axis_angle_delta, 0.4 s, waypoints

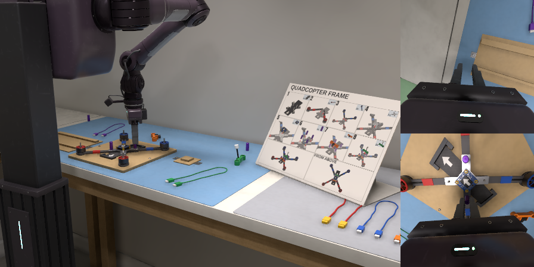R 349 -14 54, 0 0 -100, 77 64 0, 10. L 336 456 132, 29 25 -92, 4 -97 -25, 22. Base. Camera -895 -925 494, 86 44 -26, 46 -89 -1

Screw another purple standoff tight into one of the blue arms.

right position: -0.1 0.0 -0.1; rotation: 0.00 -0.01 -1.00 36.7; gripper: 0.0
left position: 0.0 0.0 0.0
base: 0.0 0.0 0.0
